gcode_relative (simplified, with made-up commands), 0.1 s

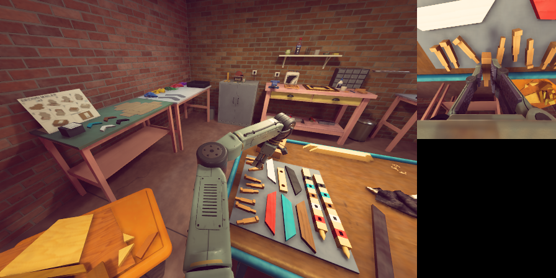R 832 -171 104, 7 25 -97, -96 28 0, 16. Base. Head 7 31. Camera 245 11 585, 85 11 -52, 13 -99 0

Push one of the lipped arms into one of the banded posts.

G91 G1 X0.0 Y0.0 Z0.0 A0.0 B0.0 C0.0 S0.0
M100 (base) 0.4 0.0 0.4
